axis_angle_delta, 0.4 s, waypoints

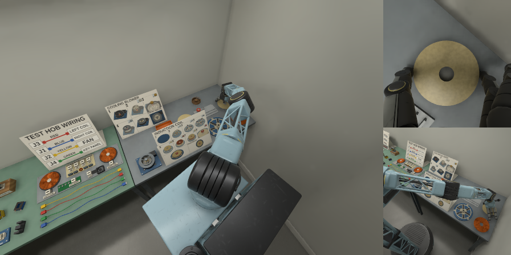R 577 -812 21, 13 -30 -95, -91 -42 0, 152, tips 0 -91 176, 30 124 157, 0 88 179, -30 125 157. Base. Camera -6 155 1133, 43 -38 -82, -67 -75 0

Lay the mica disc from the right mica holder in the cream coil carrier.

position: 0.0 0.0 0.0; rotation: -0.48 -0.36 -0.80 0.1; gripper: 13.4; thumb: 0.0 0.6 0.0; index: 0.0 0.0 0.0; middle: 0.0 -0.5 0.0; ring: 0.0 0.0 0.0
base: 0.0 0.0 0.0
